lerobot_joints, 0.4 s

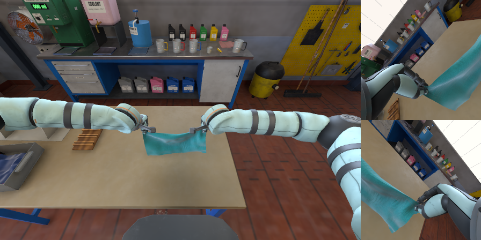R joints 67 48 -73 116 68 -97 115, 465 -102 1036, 1 -1 -100, 100 0 1, 0, tips 14 39 102, 18 48 105, 3 41 102. L joints 79 59 -90 118 65 -79 113, 467 155 1035, 0 1 -100, -100 0 0, 0, tips 11 -33 104, 18 -42 105, 4 -41 105. Torso joints 371. Base. Head 0 45. Camera 86 0 1504, 69 0 -72, 0 -100 0
{"right_j1.pos": 67.0, "right_j2.pos": 47.8, "right_j3.pos": -72.6, "right_j4.pos": 115.6, "right_j5.pos": 67.9, "right_j6.pos": -97.3, "right_j7.pos": 114.5, "right_grip.pos": 0, "right_thumb_x.pos": 14.2, "right_thumb_y.pos": 38.9, "right_thumb_z.pos": 102.1, "right_index_x.pos": 17.6, "right_index_y.pos": 47.5, "right_index_z.pos": 105.2, "right_middle_x.pos": 2.9, "right_middle_y.pos": 41.1, "right_middle_z.pos": 102.2, "left_j1.pos": 79.2, "left_j2.pos": 59.0, "left_j3.pos": -89.7, "left_j4.pos": 118.3, "left_j5.pos": 65.3, "left_j6.pos": -79.0, "left_j7.pos": 113.3, "left_grip.pos": 0, "left_thumb_x.pos": 11.5, "left_thumb_y.pos": -33.0, "left_thumb_z.pos": 104.5, "left_index_x.pos": 18.0, "left_index_y.pos": -41.5, "left_index_z.pos": 105.3, "left_middle_x.pos": 4.2, "left_middle_y.pos": -41.1, "left_middle_z.pos": 105.1, "t1.pos": 371.3, "forward.pos": 0.0, "left.pos": 0.0, "turn_left.pos": 0.0, "pan.pos": 0.1, "tilt.pos": 45.0}

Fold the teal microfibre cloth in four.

{"right_j1.pos": 71.3, "right_j2.pos": 42.2, "right_j3.pos": -68.8, "right_j4.pos": 93.6, "right_j5.pos": 69.8, "right_j6.pos": -86.7, "right_j7.pos": 95.8, "right_grip.pos": 0, "right_thumb_x.pos": 18.5, "right_thumb_y.pos": 67.2, "right_thumb_z.pos": 83.6, "right_index_x.pos": 16.2, "right_index_y.pos": 22.9, "right_index_z.pos": 91.7, "right_middle_x.pos": 3.9, "right_middle_y.pos": 35.1, "right_middle_z.pos": 98.6, "left_j1.pos": 81.8, "left_j2.pos": 52.3, "left_j3.pos": -86.5, "left_j4.pos": 96.1, "left_j5.pos": 72.4, "left_j6.pos": -70.0, "left_j7.pos": 94.4, "left_grip.pos": 0, "left_thumb_x.pos": 17.9, "left_thumb_y.pos": -70.4, "left_thumb_z.pos": 81.3, "left_index_x.pos": 14.7, "left_index_y.pos": -16.0, "left_index_z.pos": 89.7, "left_middle_x.pos": 4.2, "left_middle_y.pos": -27.9, "left_middle_z.pos": 96.7, "t1.pos": 371.2, "forward.pos": 0.0, "left.pos": 0.0, "turn_left.pos": 0.0, "pan.pos": 0.1, "tilt.pos": 45.0}
